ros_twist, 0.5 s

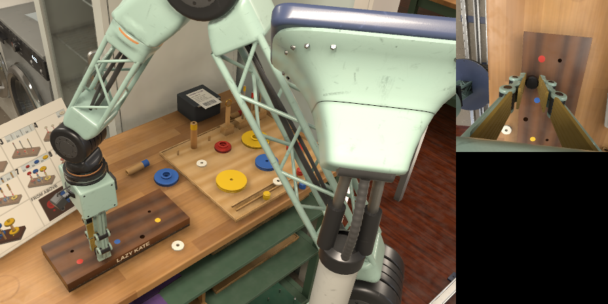R 565 306 73, 0 0 -100, 100 -4 0, 28. Base. Camera -236 603 1012, 59 -52 -62, -64 -77 4

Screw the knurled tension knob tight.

twist: {linear: {x: 0.000, y: -0.001, z: 0.000}, angular: {x: 0.00, y: 0.00, z: -1.55}}
gripper: {position: 0.023}
cmd_vel: {linear: {x: 0.000, y: 0.000}, angular: {z: 0.000}}
